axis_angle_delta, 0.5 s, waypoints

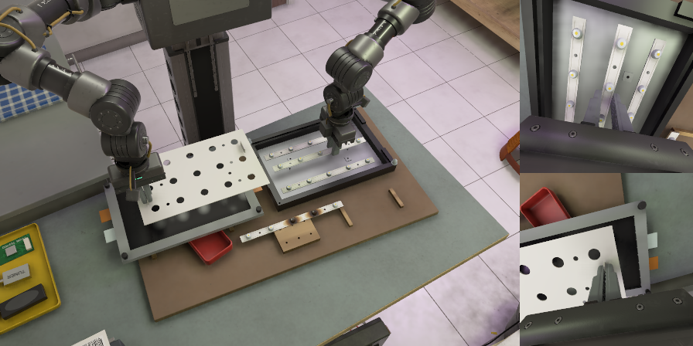R 517 -316 147, 0 0 -100, -2 -100 0, 1. L 498 202 54, 0 0 -100, 100 -2 0, 17. Base. Camera 1171 -296 1053, -55 22 -81, 39 92 -1

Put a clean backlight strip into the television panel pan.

right position: -0.1 0.0 0.1; rotation: 0.97 -0.03 -0.24 0.2; gripper: 0.0
left position: -0.1 0.0 -0.7; rotation: -0.44 -0.90 0.03 0.2; gripper: 0.0
base: 0.0 0.0 0.0
